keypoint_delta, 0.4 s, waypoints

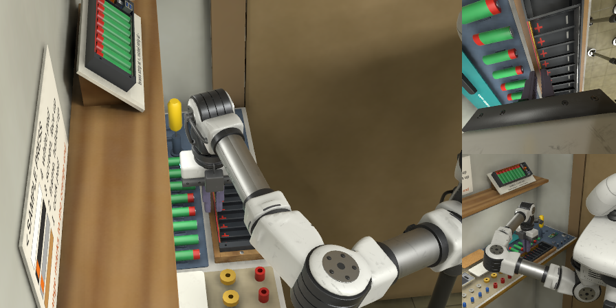R -34 985 922, 0 100 0, 99 0 11, 10. Camera 1021, 0 68 73, 100 0 0

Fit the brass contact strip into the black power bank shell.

R492484494483499484509501514
